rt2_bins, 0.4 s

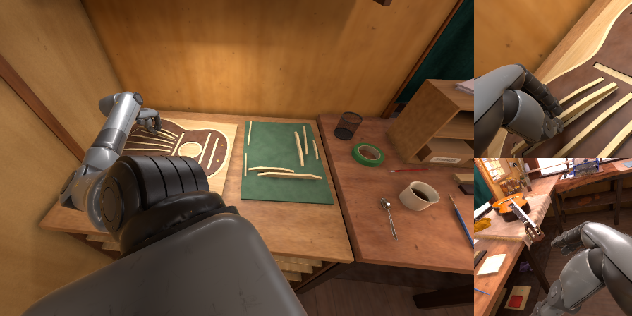R 416 -425 1245, 47 60 -65, 77 -64 -3, 96, tips 17 -13 122, 29 106 123, 6 107 125, -18 107 121. L 73 831 918, 2 6 -100, -77 -63 -5, 2, tips 17 -36 123, 24 -54 125, 6 -55 124, -13 -42 57. Base. Head 62 48. Camera 86 70 1477, 31 59 -75, 89 -46 0

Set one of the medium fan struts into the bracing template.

0 128 128 128 128 128 128 0 128 128 128 128 128 128 128 128 128 128 128 128 128 128 122 127 125 134 255 129 128 128 128 128 128 128 128 128 128 127 127 128 128 128 128 128
